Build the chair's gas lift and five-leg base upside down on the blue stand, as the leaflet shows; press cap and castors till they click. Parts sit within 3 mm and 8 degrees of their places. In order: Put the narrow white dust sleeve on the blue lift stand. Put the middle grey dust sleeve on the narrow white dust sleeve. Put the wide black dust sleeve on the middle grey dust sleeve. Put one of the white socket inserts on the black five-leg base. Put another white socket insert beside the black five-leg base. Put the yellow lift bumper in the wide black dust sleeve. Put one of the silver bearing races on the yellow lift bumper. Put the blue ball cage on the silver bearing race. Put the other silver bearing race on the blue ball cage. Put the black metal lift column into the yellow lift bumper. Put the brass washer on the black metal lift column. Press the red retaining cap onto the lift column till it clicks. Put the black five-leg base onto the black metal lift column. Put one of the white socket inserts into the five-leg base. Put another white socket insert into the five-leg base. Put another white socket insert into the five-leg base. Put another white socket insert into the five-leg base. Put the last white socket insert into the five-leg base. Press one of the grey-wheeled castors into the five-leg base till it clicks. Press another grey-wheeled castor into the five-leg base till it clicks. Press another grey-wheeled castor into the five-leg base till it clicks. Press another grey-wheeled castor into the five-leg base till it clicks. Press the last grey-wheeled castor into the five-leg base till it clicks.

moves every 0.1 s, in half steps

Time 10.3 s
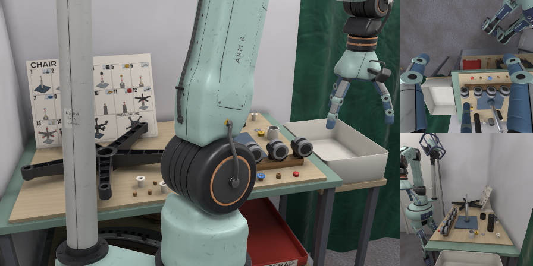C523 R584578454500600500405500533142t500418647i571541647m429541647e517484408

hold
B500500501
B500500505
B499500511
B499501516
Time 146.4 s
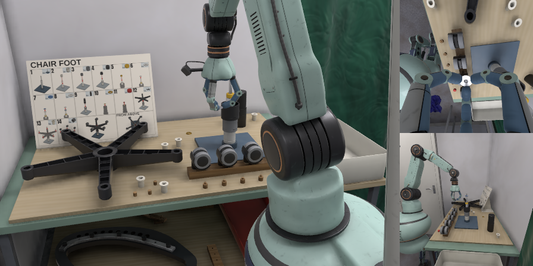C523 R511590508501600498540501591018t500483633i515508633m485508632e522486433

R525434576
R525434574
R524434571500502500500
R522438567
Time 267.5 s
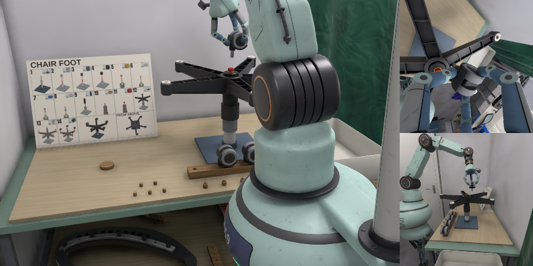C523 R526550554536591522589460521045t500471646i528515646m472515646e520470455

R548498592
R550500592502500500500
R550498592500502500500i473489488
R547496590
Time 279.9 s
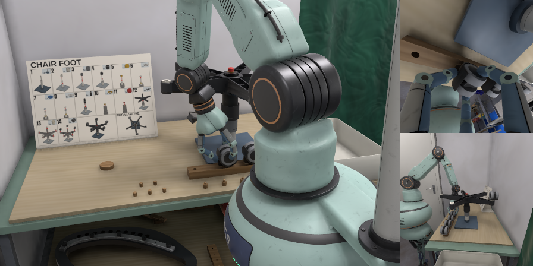C523 R514626499535594500592466521044t500473646i528515646m472515645e502486467

R502478500
R503458496
R506446481
R511440463500500498500
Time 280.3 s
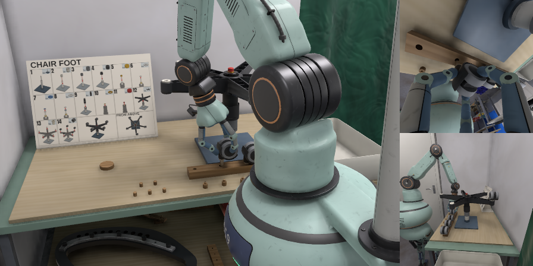C523 R515618498535594501592466521044t500473646i528515646m472515645e504480462

R508428455500498498500
R504418456500498498500
R500410465500500498500
R496404475i474487487m526488488
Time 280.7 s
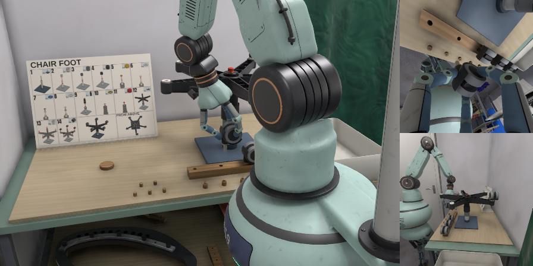C523 R516600489536593502591465522044t500473646i528515646m472515645e510467445

R494400479
R496400479
R501398482500502498500
R506398487
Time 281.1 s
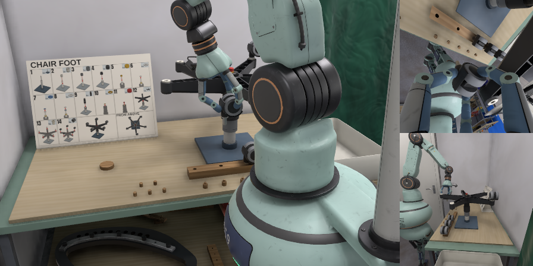C523 R515578484536593502591464521044t500473646i528516646m472515645e520459426

R524408492500500498500
R541418497
R553430501
R558442504501500496500
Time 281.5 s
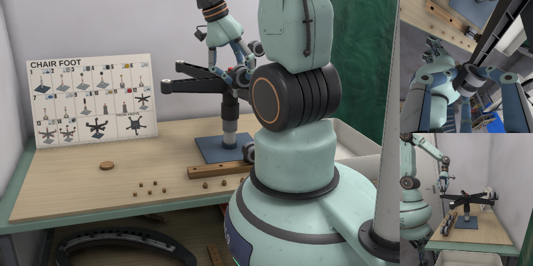C523 R523560483536593503591464521044t500473646i528516646m472515645e528456412

R556456506
R550468507
R534490504i473488487
R520508502
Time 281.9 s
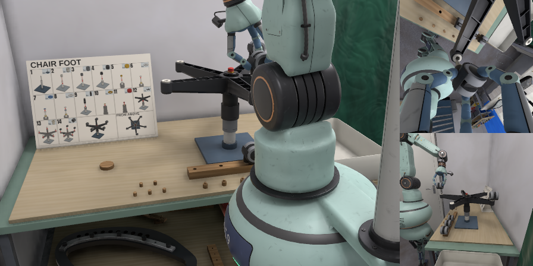C523 R534553484537593503591463521044t500473646i528516646m472515645e530455407

R508510501
hold
hold
hold
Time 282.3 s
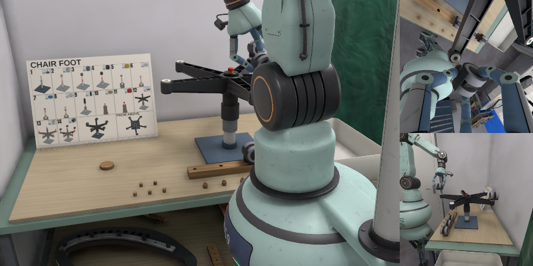C523 R535554485538593503590463521044t500473646i527516646m472515645e530455408

R500502500500500502500
R501506504499498506500
R501510504499496506500m527489488
R500510502
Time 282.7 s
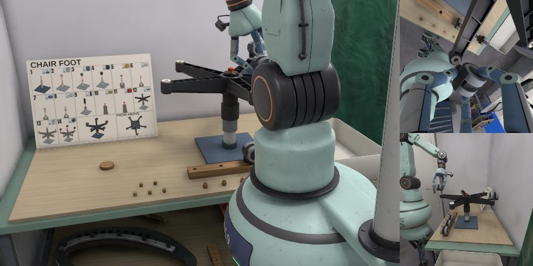C523 R535556485535594503591466523044t500473646i527516646m472515645e530455408

R500510500
R500510500
R500510500
R498510500
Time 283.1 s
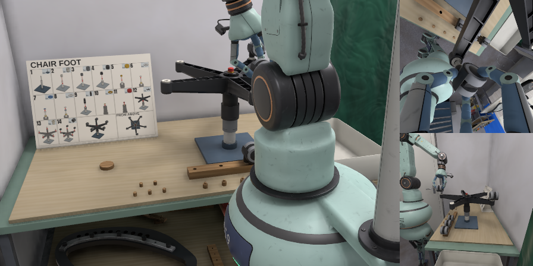C523 R535558485535594503591466523044t500473646i527516646m472515645e530456409

R498510500
R500510500
R500510500
R500510500
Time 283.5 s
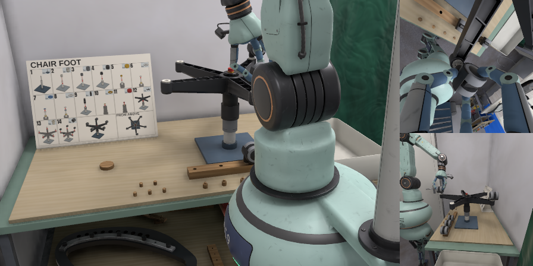C523 R535561485535594503591466523044t500473646i528516646m472515646e529456411

R500510500
R500510500
R500510500
R500510500
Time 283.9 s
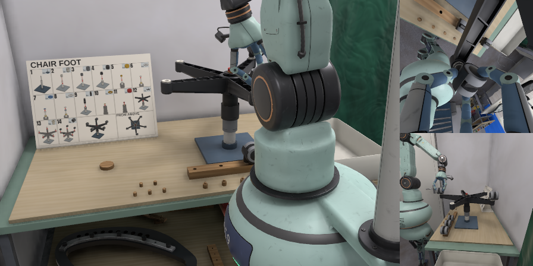C523 R535563485535594503591466523044t500474646i527516646m472516646e529456412

R498510500
R498510500
R500510502
R500500502
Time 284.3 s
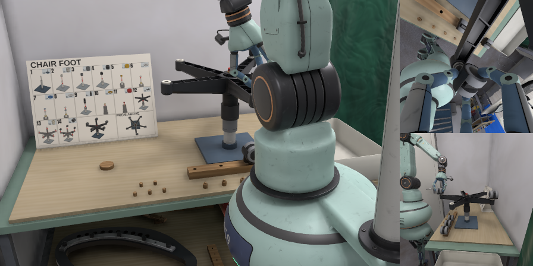C523 R535564485535594503591466523044t500475645i527517646m471516646e529456413

hold
hold
Rt500517492i474486488m529488487
hold
hold
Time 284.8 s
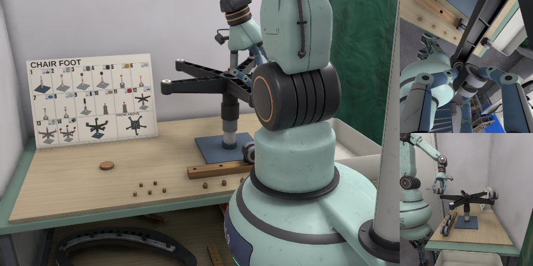C523 R535564485535594503591466523044t500475645i527517646m472516646e529456413

Rt500518492i473486487m530487487
R502502502t500525486i464481478m538482478
R502506502t500526486i463480477m539481477
R500510502
R500512502i463480477
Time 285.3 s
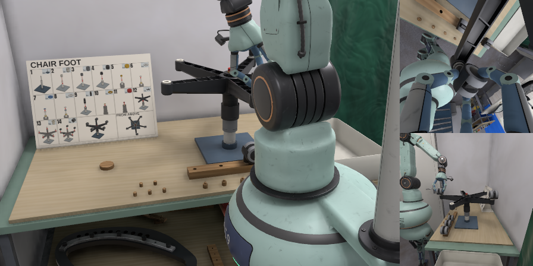C523 R535565485535594503591466523043t500476644i527517646m472517645e529456413

R499514504
R499516504
R499518504498500502500m540480476
R501518504
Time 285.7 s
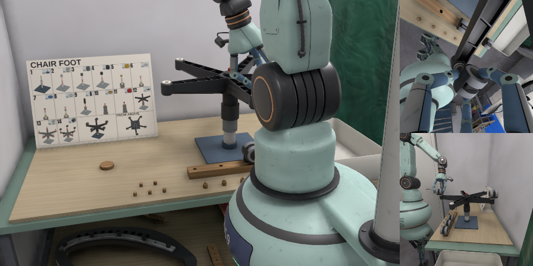C523 R535566484535594503591466523043t500477644i526518645m471517645e528456414

R501520506i465476477m538478477
R501522504
R501522504
hold
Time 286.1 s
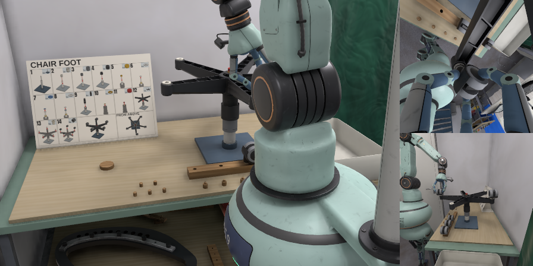C523 R535567484535594503591465523043t500477643i525519645m471517645e528456415

hold
R509508508500498502500
R515496509500494502500
R517488509500492502500
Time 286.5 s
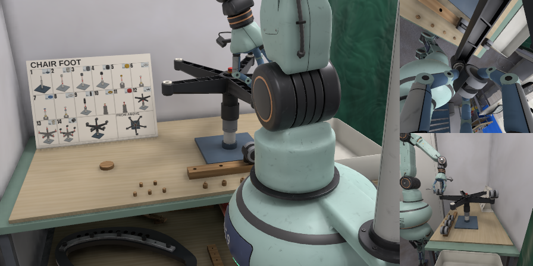C523 R537565485534594504590466526043t500476644i526517645m471516646e529456413

R515486509500492500500
R511490506500494500500t500525487i465479478m537480478
R507496505500496500500t500520490i472483485m529484485
R506498503t500507497i490494497m511494497
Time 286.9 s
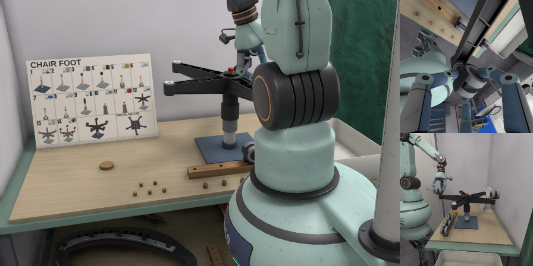C523 R539564486534594505589466530043t500475644i526516645m471515646e529456412

Rt500499500i500501500m499501500
Rt500498500i502502500m497502500
Rt500496500i503503500m496503500
Rt500491501i505502500m496503500
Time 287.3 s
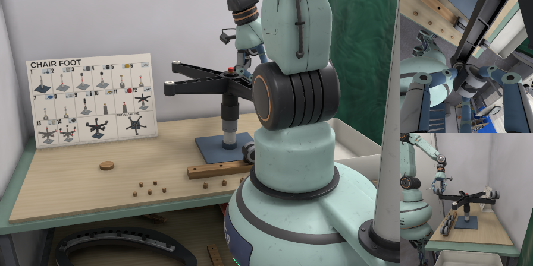C523 R539564486534594505589466530051t500471645i530519646m467518646e529456412

Rt500490501m497503500
Ri502500501m500501501
R498498500t500497501
R492480501t500499501
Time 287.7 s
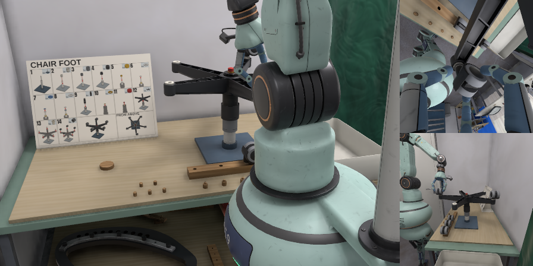C523 R539563486534594505589466530060t500463646i533519647m466519647e529456411

R484462499
R474460495
R465468494500500498500
R451492491501502494500i501500500
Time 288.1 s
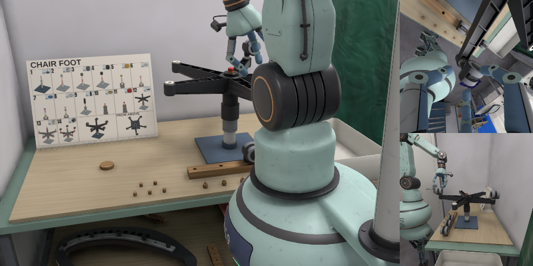C523 R532555485535593506589464530060t500462647i532519647m467519647e530455407

R443516490501504492500
R448544493502502490500
R462564499502502490500
R474584508504502491500
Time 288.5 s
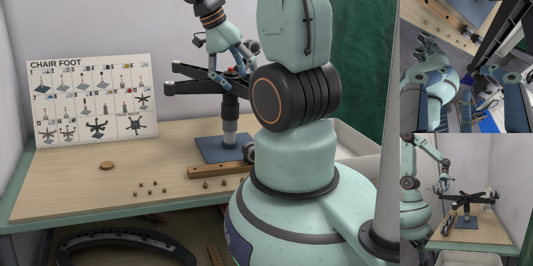C523 R522566484543590507586457527060t500462647i533519647m467519647e526456415

R486598512504502491500
R491604515506502491500
R495606515506500489500
R501604518506500489500
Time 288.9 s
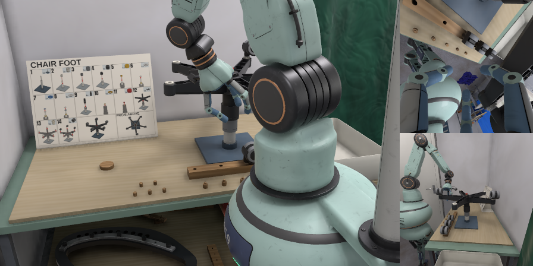C523 R521589487551585509582448524060t500462647i533519647m467519647e513463434

R506602525506502491500
R510596534506502491500
R513584541506502491500
R514562547507502495500
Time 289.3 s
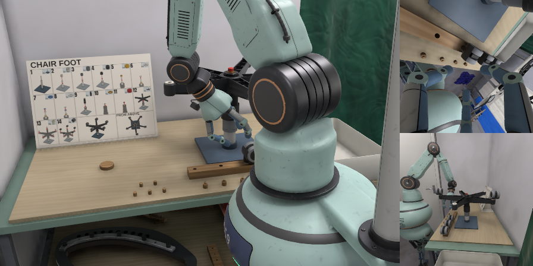C523 R523609495557581511579442521060t500462647i533519647m467519647e501476454

R514544547507502497500
R516534535
R516526521
R510514510502500500500
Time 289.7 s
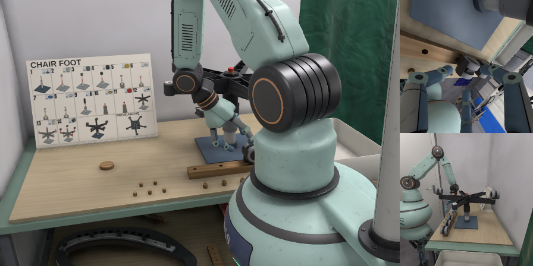C523 R527616502558580512578441518060t500462647i533519647m467519647e500484463

hold
hold
hold
R508510501500502500500
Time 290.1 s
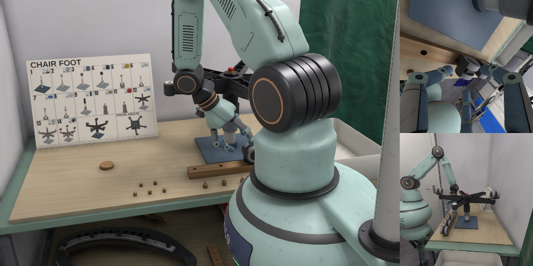C523 R527616502558580512578440518060t500462647i533519647m467519647e500484464

R514520502500504500500
R517524505500504500500
R517524505500504500500
R516522503
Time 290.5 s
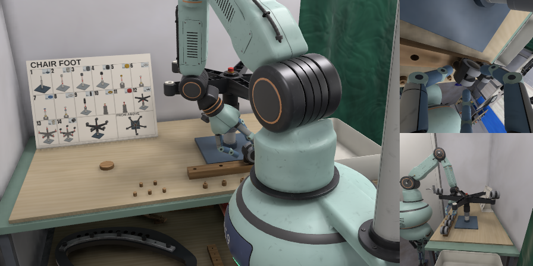C523 R531621503559580510579440516060t500462647i533519647m467519647e501488468

R514518502
R512514502
R508510501
R504506501
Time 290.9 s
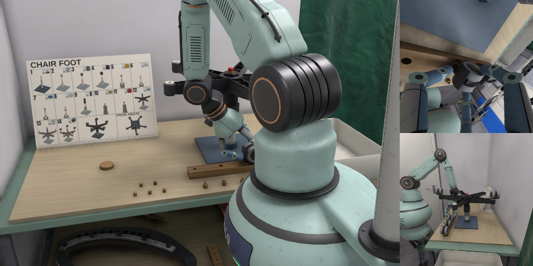C523 R533624503559580510579440516060t500462647i533519647m467519647e501490471

hold
hold
Rt500505500i495497500m505497500
hold
Rt500505500m505497500
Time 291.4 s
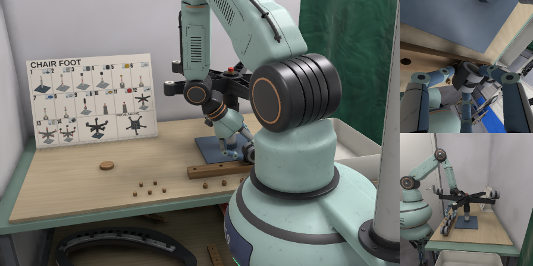C523 R533624503559580510579440516052t500467647i530517647m470517647e501491471

Rt500505500i499499500m505497500
Rt500505500m501500500
Rt500503499i494497498m506497498
Rt500511496i483491494m516491494
Rt500519492i473485488m526485488
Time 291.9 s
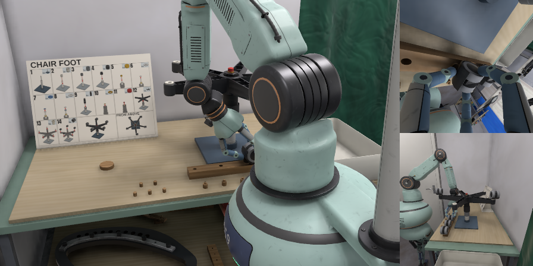C523 R533624503559580510579440516047t500470646i529516646m472515647e501491471

Rt500521491i471485486m528484486
hold
Ri473487487m528486486
hold
Rm528487486
R500496500
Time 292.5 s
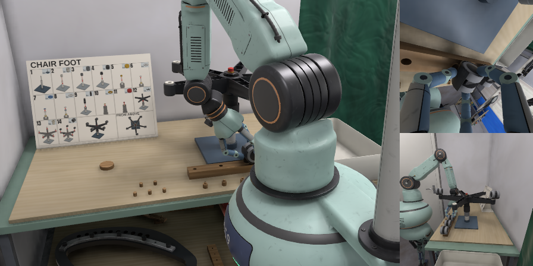C523 R533624503559580510579441516045t500471646i528515646m472514646e501491471

R500480500
R498462498
R484458485502500498500
R469464470503498496500i472488487m528487486
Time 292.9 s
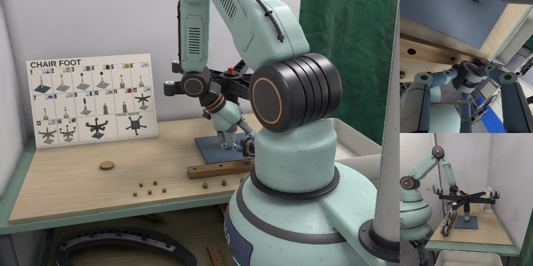C523 R530617501559580512578440515044t500473645i528514646m472514646e502485466

R455464459502496498500
R452458453504496501500
R465444459504496503500
R475426467503496507500t500517493i471489486m529488485
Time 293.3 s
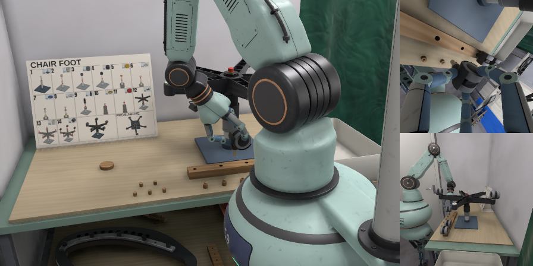C523 R521606492557580516579440516044t500473645i528514646m472514646e499477453

R480412478503496509500
R474408489501498506500
R457410500499498504500
R443418510497498504500
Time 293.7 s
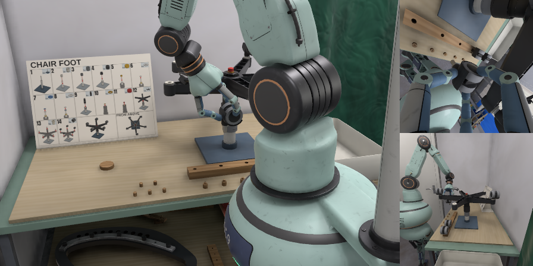C523 R514586490553583518581444518044t500473645i528515646m473515646e508465436

R437426521496498501500
R436428529
R433430533496500501500i470490486m530488485
R433432535496500501500
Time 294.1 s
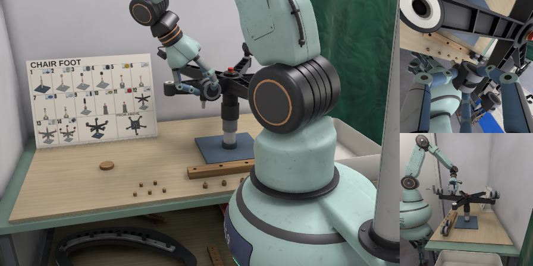C523 R499570496552584516582446520044t500473645i528515646m472515646e509463432

R433434535496498499500
R435434533496498499500t500516494m530489486
R440438530496498501500
R446448527
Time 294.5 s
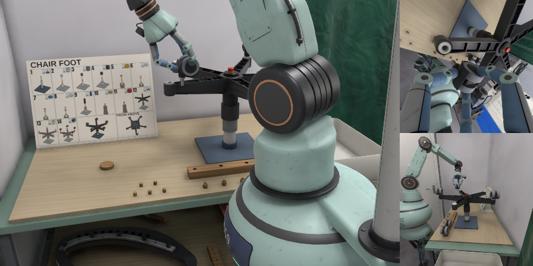C523 R485556503551585514582447523044t500474645i528515646m473515646e505465435

R453458524498500500500
R460470521498500500500
R473494513
R486512508
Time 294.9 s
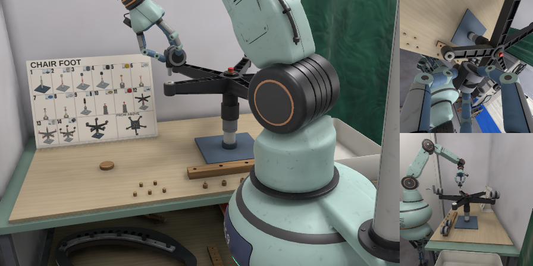C523 R477552507551585513581447524044t500474645i528515646m473515646e501468438

R495512503
Rt500514494i469490486m530489486
R500500500
hold
R500500500
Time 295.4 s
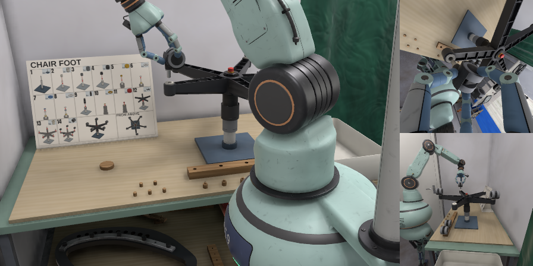C523 R477553507551585513581447524044t500474645i527515646m472515646e500469439

R500504498
R501508496502500498500
R500510498
R500510500
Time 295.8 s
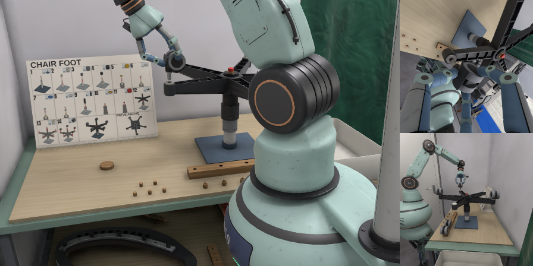C523 R477555507552584514581446523044t500474645i527515646m472515646e500469439

R500510500
R500510500
R500510500t500513495i469491486m531490486
R500510500
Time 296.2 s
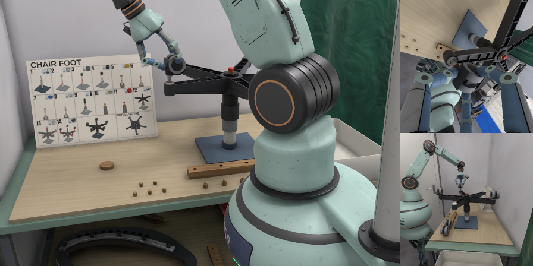C523 R477557507552584514581446523044t500474645i527516646m472515646e499470439

R500510500
R498510500
R498510500i470491486m531490485
R500510500
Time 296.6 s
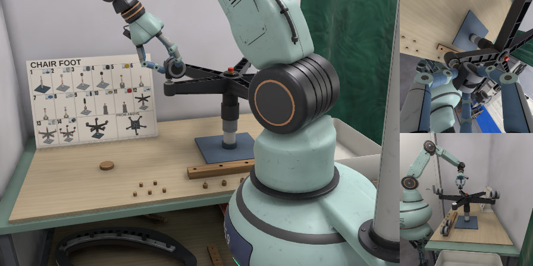C523 R477560507552584514581446523044t500474645i527516646m472515646e499470440

R500510500t500512495
R500510500
R500510500i469491486m531491485
R500512500
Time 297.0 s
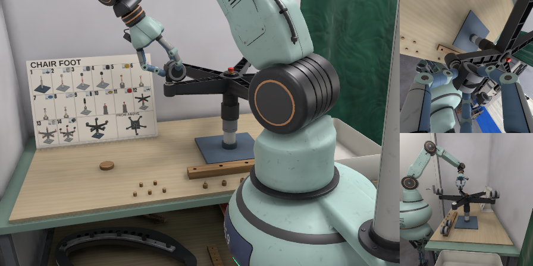C523 R477562507552584514581446523044t500474645i527516646m472516646e498471441

R500512500t500511496
R502512500
R502498500i469491486m532490485
hold
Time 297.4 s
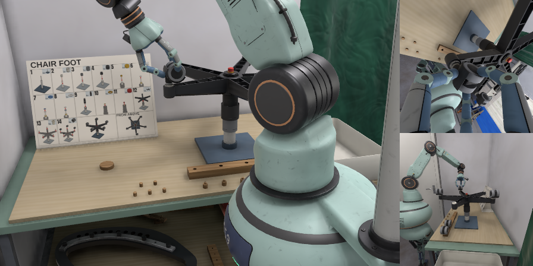C523 R476562506552584514581446523044t500474645i527516646m472516646e498471441

hold
Rt500510496m532491485
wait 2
R502502502t500517493i460485476m542484474
R502506502t500519491i457483472m545482470
R502510500t500520491
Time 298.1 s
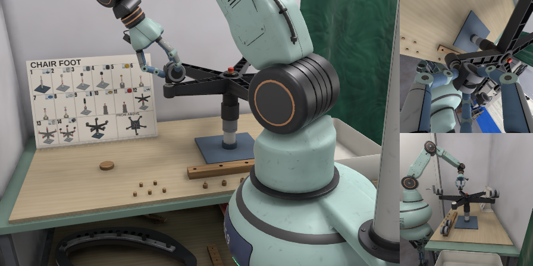C523 R476563507552584514581446523043t500475644i527516646m472516646e498471441

R504512501m543484474
R504514503t500518492i459485475m542484474
R504516503
R504518503
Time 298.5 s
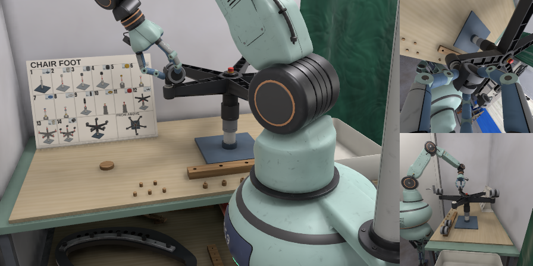C523 R476564506552584515581446523043t500476644i527517646m472517646e497471441

R506520503
R506522503
R506524503t500523488i464477476m538477475
R506524503
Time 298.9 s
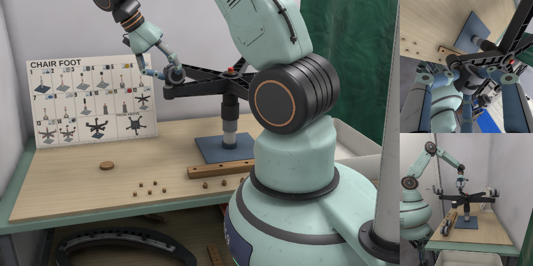C523 R476565506552584515581446523042t500478643i527518645m472518646e497472441

hold
hold
R504510509498504502500
R499498514498506502500
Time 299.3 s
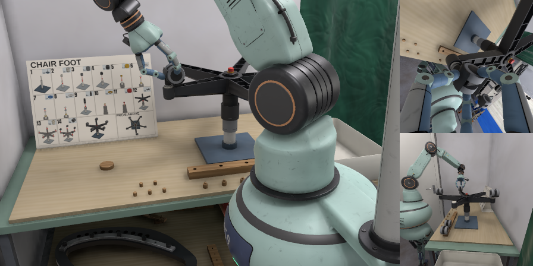C523 R476565507552584514582446522042t500477643i527516645m472516646e497472442

R499492518500508500500
R497490516500508500500i464480478m538479477
R498494512500506500500
R498498510500504500500t500519491i471484485m530484485
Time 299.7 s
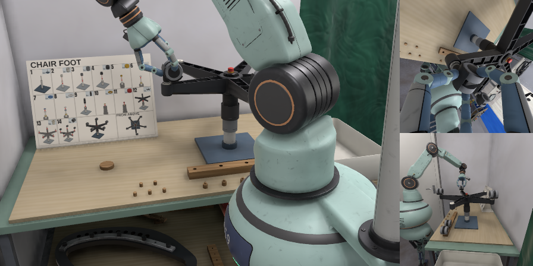C523 R474563510552584511583446518042t500475644i527515645m472515646e496474444

Rt500507498i490494497m511494497
Rt500499500i501500500m499501500
Rt500497500i503502500m498502500
Rt500496500i504503500m497503500
